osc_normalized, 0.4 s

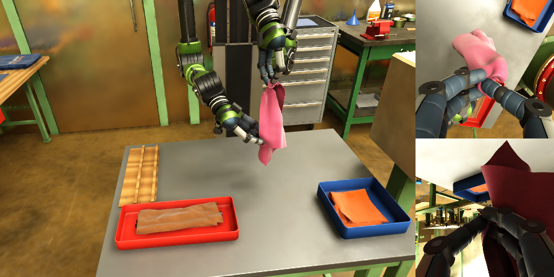R 591 27 1050, 25 78 -57, -95 30 0, 0, tips 0 -4 146, 12 6 147, -12 5 148. L 548 59 1222, 16 7 -98, 89 41 17, 0, tips 0 4 142, 12 -7 145, -12 -7 145. Base. Camera 1372 -87 1560, -84 -5 -54, -3 100 -4

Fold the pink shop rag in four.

[-0.019, -0.058, 0.037, -0.089, 0.007, 0.021, 0.99, 0.000, 0.000, 0.000, 0.000, 0.000, 0.000, 0.000, 0.000, 0.000, -0.012, 0.057, 0.009, 0.000, 0.001, -0.036, 1.00, 0.000, 0.000, 0.000, 0.000, 0.000, 0.000, 0.000, 0.000, 0.000, 0.000, 0.000, 0.000]
